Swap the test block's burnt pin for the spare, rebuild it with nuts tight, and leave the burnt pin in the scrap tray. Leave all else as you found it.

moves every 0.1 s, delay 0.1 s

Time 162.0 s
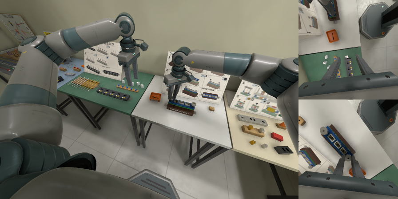C547 R536615361500600501401500485025e603540308 L476587368500600500464500407063e396538347

R501499497499579500500
R501499497499579500500
R501499497499580500500
R500499497500580500500
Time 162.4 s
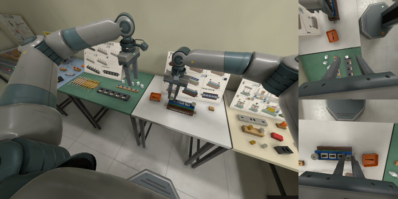C547 R536615361500600500422500563025e603538308 L476587368500600500464500407063e396538347

R500499497500572500500
R500499497500533500500
R500499497500488500512
R500499497499450500500
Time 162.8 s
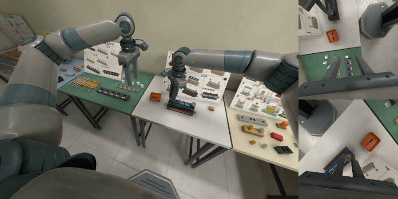C547 R536615361500600500475500597025e602537308 L476587368500600500464500407063e396538347

R500499497499430500500
R500499497500423500500e500507501
R500499498500420500500
R500499499500420500500
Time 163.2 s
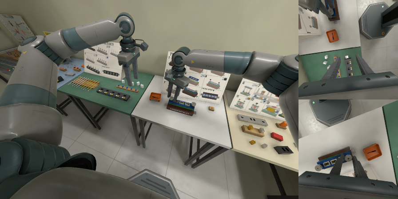C547 R536615361500600500420500560037e603539308 L476587368500600500464500407063e396538347

R500500499500420500500
R500500499500421500500
R501499499500421500500
R501498499500421500500
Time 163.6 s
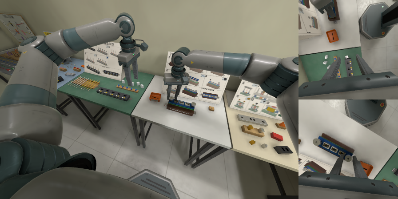C547 R536615361500600500402500480037e603541308 L476587368500600500464500407063e396538347

R501499498500420500500
R500499498500420500500
R500499498500421501500
R500499499500421501500
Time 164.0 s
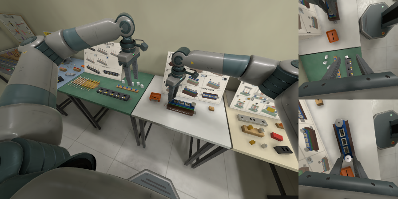C547 R536615361500600500449500414037e603543309 L476587368500600500464500407063e396538347

R501499499500421500500
R501499499500421500500e497503502
R501499499500421500500
R500499499500420500500
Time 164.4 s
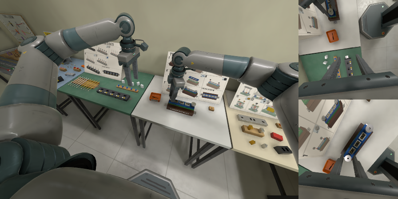C547 R536615361500600500529500404037e603544309 L476587368500600500464500407063e396538347

R500499499500420500500
R501499499500420500500
R501499498500421500500
R501499498500421500500
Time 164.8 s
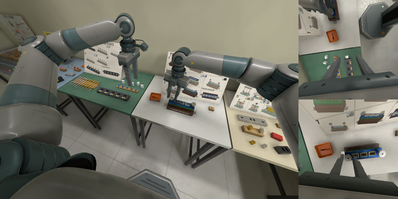C547 R536615361500600500591500458037e603546309 L476587368500600500464500407063e396538347

R500499499500425500500
R500499499500444500500
R500499499500466500500
hold
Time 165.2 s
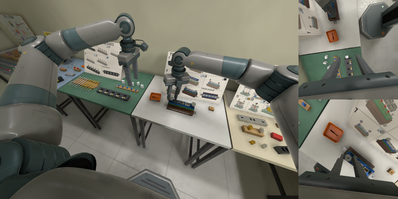C547 R536615361500600500596500529037e603547309 L476587368500600500464500407063e396538347

hold
hold
hold
R501499499500523500476
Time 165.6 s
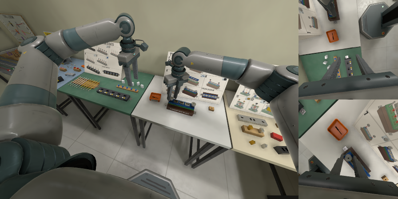C547 R536615361500600500593500537037e603547309 L476587368500600500464500407063e396538347

R501499499500547500500
R501499499500567500500
R501499499500575500500e499495500
R501499499500578500500
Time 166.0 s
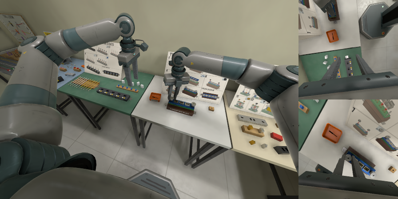C547 R536615361500600500600500493026e603546309 L476587368500600500464500407063e396538347

R501499499500579499500
R501499499500580499500
R501499499500580499500
R501499499500579499500
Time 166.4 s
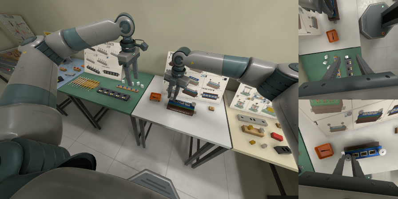C547 R536615361500600500562500422026e603544309 L476587368500600500464500407063e396538347

R502499498500579499500
R502499498500579500500
R502499498500580500500
R502499498500580500500
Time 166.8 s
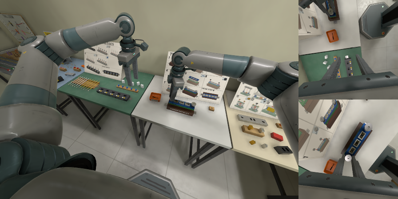C547 R536615361500600500484500401026e603543308 L476587368500600500464500407063e396538347

R502499498500580500500
R502499497500579499500e498493500
R502499497499579499500
R501499497499579500500
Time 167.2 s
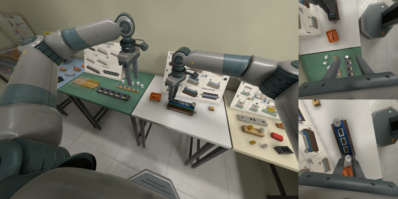C547 R536615361500600501416500446026e603542308 L476587368500600500464500407063e396538347

R501499497499580500500
R501499497499580500500
R501499497499580500500
R501499497499579500500
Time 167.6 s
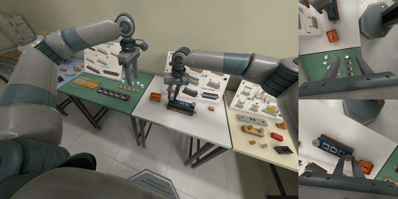C547 R536615361500600500404500527026e603540308 L476587368500600500464500407063e396538347

R501499497500579500500
R500499497500579499500e495491501
R500499497500572499500
R500499497500533500500
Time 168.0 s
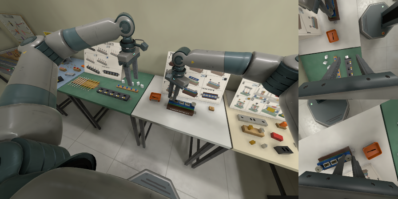C547 R536615361500600500455500589026e602537308 L476587368500600500464500407063e396538347

R500499497499488500510
R500499497499450500500
R500499497499431500500
R500499499500423500500
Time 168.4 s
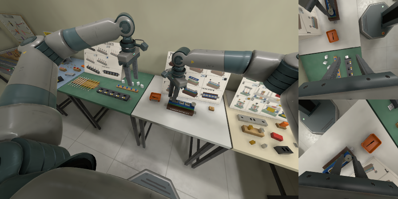C547 R536615361500600500450500586036e602538308 L476587368500600500464500407063e396538347

R500499499500421501500
R500500499500421501500
R501500499500421500500
R501499499500421500500
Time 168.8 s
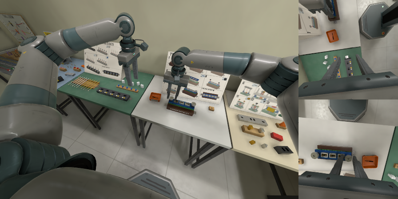C547 R536615361500600500402500522036e603541309 L476587368500600500464500407063e396538347

R500499499501421500500
R500499499500421501500e499504501
R500499498500420501500
R501499499500420501500
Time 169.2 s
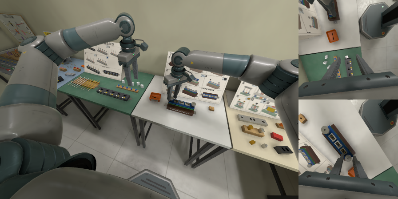C547 R536615361500600500418500442036e603542309 L476587368500600500464500407063e396538347

R501499498500420500500
R501499499500421500500
R500499499500421500500
R500499499500421500500
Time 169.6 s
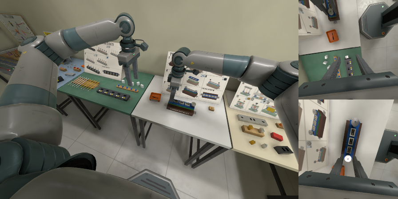C547 R536615361500600500488500401036e603544309 L476587368500600500464500407063e396538347

R500499499500421500500
R501499499500421500500
R501499498500421500500
R501499498500420500500
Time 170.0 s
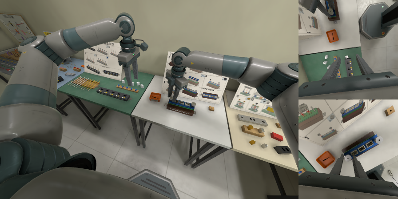C547 R536615361500600500566500425036e603545309 L476587368500600500464500407063e396538347

R500499498500420500500
R500499499500420500500
R500499499500428500476
R501499499500467500500
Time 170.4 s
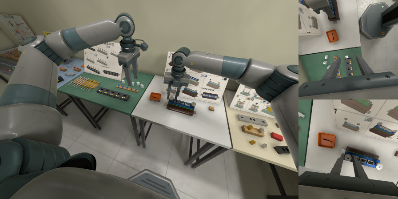C547 R536615361500600500600500498036e603547309 L476587368500600500464500407063e396538347

R501499499500513500500e498499501
R501499499500550500500
R501499499500569500500
R501499499500576500500
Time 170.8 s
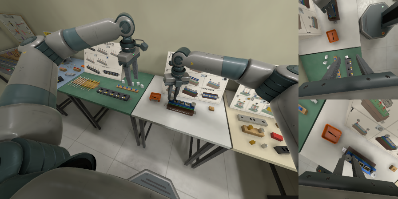C547 R536615361500600500600500492027e603546309 L476587368500600500464500407063e396538347

R501499499500578500500
R501499499500579500500
R501499499500580500500e499495500
R502499499500580500500
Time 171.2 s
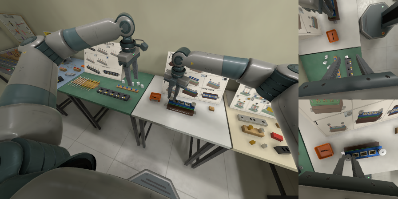C547 R536615361500600500562500422027e603545309 L476587368500600500464500407063e396538347

R502499498500580500500
R502499498500579500500
R502499498500579499500
R502499498500579499500
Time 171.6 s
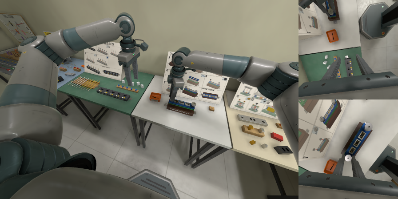C547 R536615361499600500483500401027e603543308 L476587368500600500464500407063e396538347

R502499498500580499500
R502499497500580500500
R502499497499580500500e497494501
R502499497499579500500
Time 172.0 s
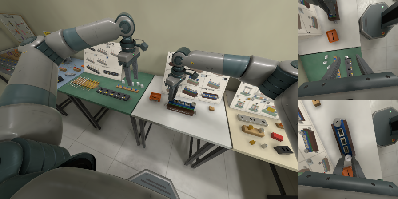C547 R536615361500600501416500446027e603542308 L476587368500600500464500407063e396538347

R501499497499579500500
R501499497499579500500
R501499497499580500500
R501499497499580500500
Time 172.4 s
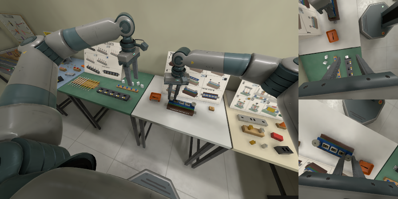C547 R536615361500600501404500526027e603540308 L476587368500600500464500407063e396538347

R500499497499580500500
R500499497500579500500
R500499497500575500500
R500499497500556500500
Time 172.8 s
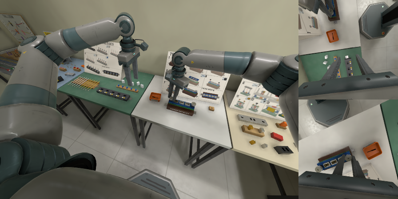C547 R536615361500600500455500589027e602538308 L476587368500600500464500407063e396538347

hold
R500499497500515500500
hold
hold
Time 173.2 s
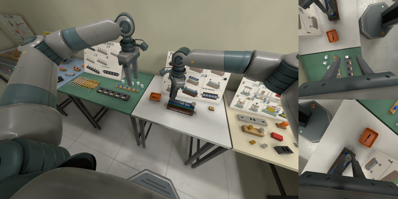C547 R536615361500600500492500600027e602537308 L476587368500600500464500407063e396538347

hold
hold
R500499498500500500500
hold
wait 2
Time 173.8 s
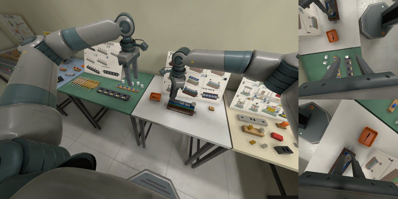C547 R536615361500600500494500600027e602537308 L476587368500600500464500407063e396538347

R500499499500500500500
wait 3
R500499498500496500510
R500499498500480500500
R500499498500461500500
R500499498500444500500
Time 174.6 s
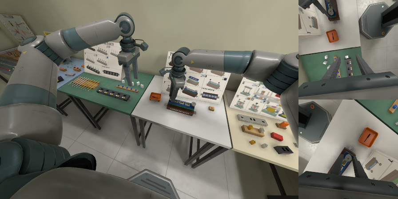C547 R536615361500600500485500599037e602537308 L476587368500600500464500407063e396538347

R500499498500435500500
R500499499500431500500
R500499499500429500500
R501499499500429500500
